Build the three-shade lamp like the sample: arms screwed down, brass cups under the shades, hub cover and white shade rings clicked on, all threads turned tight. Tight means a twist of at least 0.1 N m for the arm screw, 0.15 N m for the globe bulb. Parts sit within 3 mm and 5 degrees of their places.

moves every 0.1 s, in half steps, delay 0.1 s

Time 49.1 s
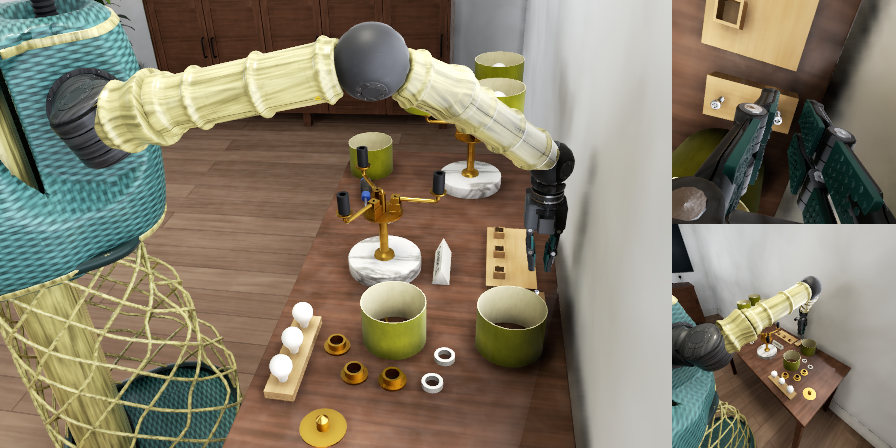C533 R596707524500600500597500477020e508579481

R500508500
R498518498
R498534498
R498546496e510534504
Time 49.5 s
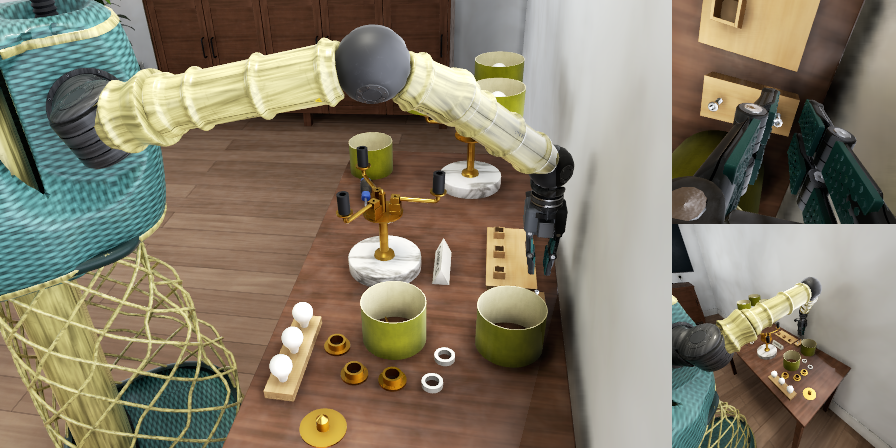C533 R596710524500600500597500477020e508581482

R498550496e508536502
R498544496
R496530500
R498516502
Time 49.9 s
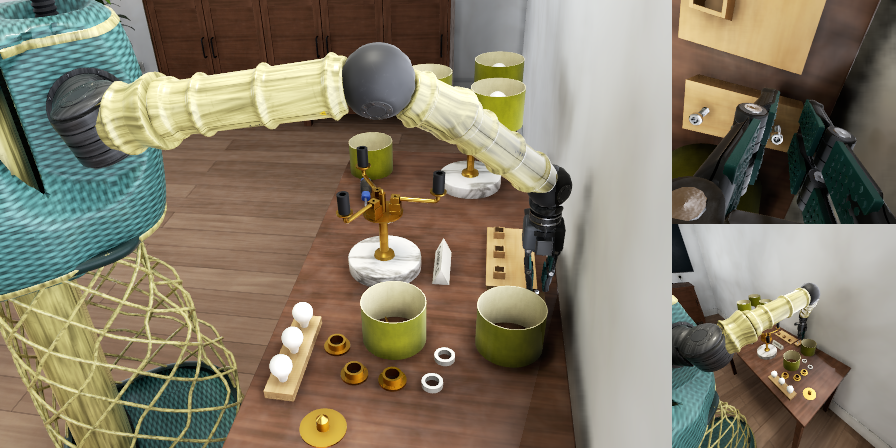C533 R596720523500600500597500477020e510587483

R498506500
hold
hold
R500498502498500500480
